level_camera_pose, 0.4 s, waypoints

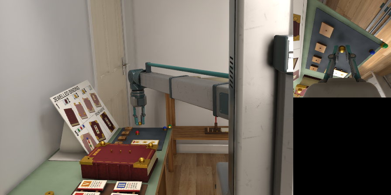R -59 452 1464, 0 100 0, 94 0 35, 18. Camera 510, -1 22 98, 100 5 0
R485613616500600500594500535018

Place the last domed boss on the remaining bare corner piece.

R475608591500600500594500535009
